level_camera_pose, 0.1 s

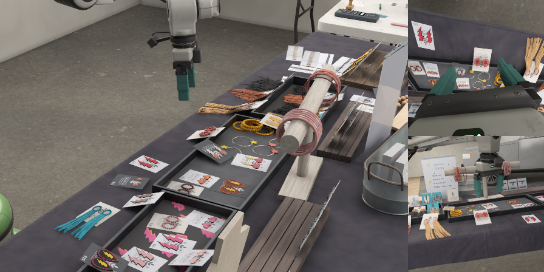R -8 673 1724, 12 99 -3, 14 2 99, 94. Camera 823, 2 43 90, 100 -6 0
R498668681512599497514502599094

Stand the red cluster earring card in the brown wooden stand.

R504677682515599495528501596094
